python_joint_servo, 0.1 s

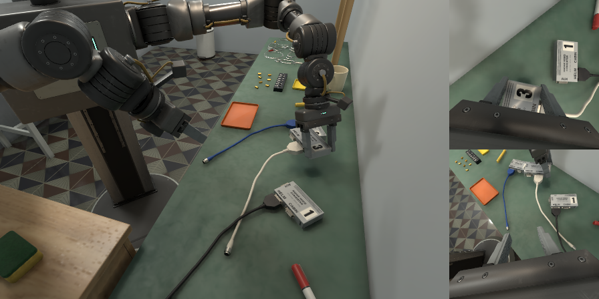R joints 95 -8 -75 78 -68 11 -105, 463 214 220, -13 60 -79, 97 24 2, 54. L joints 105 75 -112 96 -57 -2 -77, 542 547 84, 43 -7 -90, -14 -99 1, 64. Torso joints 605. Camera 904 91 554, -69 31 -66, 44 90 -4
right.servo_j([1.654, -0.137, -1.317, 1.353, -1.186, 0.197, -1.824])
right.gripper.move(0.054)
left.servo_j([1.833, 1.313, -1.950, 1.682, -0.998, -0.043, -1.348])
left.gripper.move(0.064)
torso.move(0.605)

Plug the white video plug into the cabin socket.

right.servo_j([1.654, -0.137, -1.317, 1.354, -1.186, 0.198, -1.824])
left.servo_j([1.747, 1.258, -1.970, 1.500, -0.900, 0.024, -1.452])
left.gripper.move(0.055)
